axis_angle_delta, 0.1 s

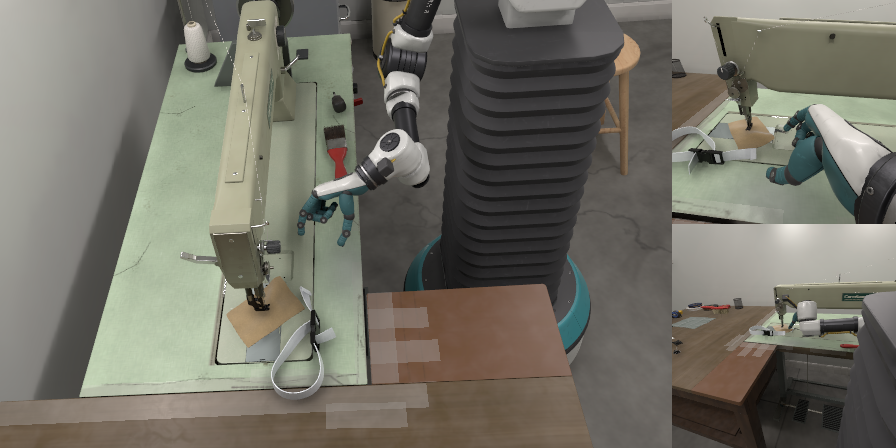R 386 -481 101, 55 -31 -77, -21 -95 23, 44, tips 15 6 124, 15 87 125, 6 43 75, -10 40 66, -21 39 60. Camera 1319 -398 1081, -70 -4 -71, 1 100 -7

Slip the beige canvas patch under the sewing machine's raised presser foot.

done
